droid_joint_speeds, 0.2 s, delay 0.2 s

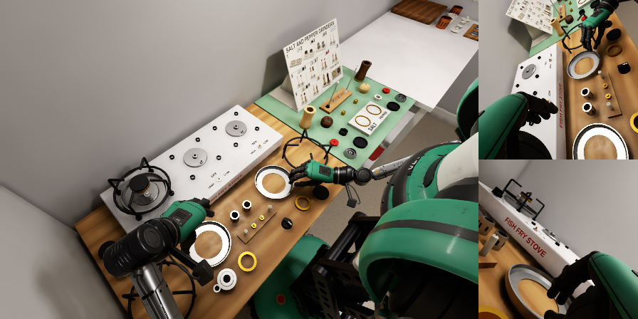R joints -13 47 -50 110 -86 -24 114, 314 -76 46, 50 30 -81, 70 40 59, 13, tips 15 33 124, 23 61 126, 6 61 125, -10 40 66, -21 39 60. L joints -10 53 18 115 89 -88 -54, 346 324 244, 0 0 -100, -35 94 0, 96, tips 15 12 123, 21 -106 124, 4 -106 125, -13 -107 122, -28 -104 102. Torso joints 415. Base. Camera 157 390 790, 40 -43 -81, -70 -71 2

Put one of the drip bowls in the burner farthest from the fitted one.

[0.06, -0.05, -0.07, -0.15, -0.18, -0.04, 0.19, 0.87, 0.000, 0.000, 0.000, 0.000, 0.000, 0.000, 0.000, 0.000, 0.000, 0.000, 0.000, 0.000, 0.000, 0.000, 0.000, 0.00, 0.00, 0.00, 0.00, 0.00, 0.00, 0.00, 0.00, 0.000, 0.000, 0.000, 0.000, 0.000, 0.000, 0.000, 0.000, 0.000, 0.000, 0.000, 0.000, 0.000, 0.000, 0.000, 0.000, 0.000, 0.000, 0.00]
